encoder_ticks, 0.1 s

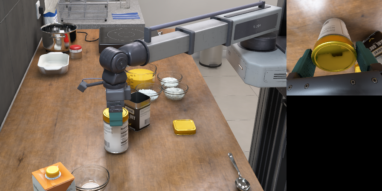R joints -35 166 166 1 -91 35, 645 423 126, -2 0 -100, 0 -100 0, 83. Torso joints 739. Camera 665 1523 738, -9 -89 -44, -100 9 2
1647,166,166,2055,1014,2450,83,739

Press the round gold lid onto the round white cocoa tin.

1647,166,166,2055,1014,2450,73,733
